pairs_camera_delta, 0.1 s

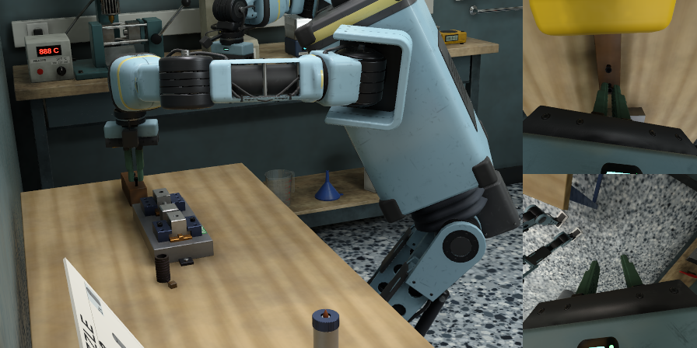R -74 -235 2024, 4 94 33, -79 -17 58, 39. L -278 3 1656, 3 95 32, 100 -5 4, 9. Base. Camera 587, -4 -95 -32

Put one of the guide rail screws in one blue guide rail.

L: position x=+0 y=-14 z=-6 rotation rx=+0.0 ry=-0.9 rz=-0.3 grip=-9 | base forward=+0 left=+0 turn_left=+0.0
